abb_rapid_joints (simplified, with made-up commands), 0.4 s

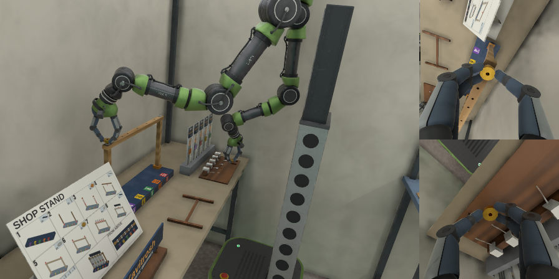R joints -21 -12 76 -19 -97 -28, 277 -181 59, 2 3 -100, 62 79 4, 18, tips 0 -18 144, 12 17 146, -12 17 146. L joints 31 23 82 7 -68 170, 587 515 339, -3 -2 -100, 93 37 -4, 18, tips 0 17 145, 12 -17 147, -12 -18 146. Torso joints 823. Base. Camera -125 1424 794, 30 -88 -36, -93 -36 10
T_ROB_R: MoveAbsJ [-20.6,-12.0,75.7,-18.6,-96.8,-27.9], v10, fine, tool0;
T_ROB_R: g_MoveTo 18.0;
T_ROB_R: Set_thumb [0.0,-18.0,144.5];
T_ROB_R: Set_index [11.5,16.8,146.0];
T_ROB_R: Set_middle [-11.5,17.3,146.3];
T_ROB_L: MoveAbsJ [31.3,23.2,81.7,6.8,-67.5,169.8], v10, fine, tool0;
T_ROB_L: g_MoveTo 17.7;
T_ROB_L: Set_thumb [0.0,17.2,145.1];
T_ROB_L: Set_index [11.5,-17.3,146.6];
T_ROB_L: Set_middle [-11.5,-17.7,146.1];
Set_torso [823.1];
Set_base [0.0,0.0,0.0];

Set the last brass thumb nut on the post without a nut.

T_ROB_R: MoveAbsJ [-26.0,-11.6,88.5,-26.1,-102.0,-49.4], v200, fine, tool0;
T_ROB_R: g_MoveTo 3.4;
T_ROB_R: Set_thumb [0.0,-8.5,141.3];
T_ROB_R: Set_index [11.5,9.2,143.6];
T_ROB_R: Set_middle [-11.5,8.8,143.8];
T_ROB_L: g_MoveTo 3.0;
T_ROB_L: Set_thumb [0.0,7.8,141.9];
T_ROB_L: Set_index [11.5,-7.9,143.7];
T_ROB_L: Set_middle [-11.5,-10.2,143.5];
Set_base [0.0,0.1,0.0];
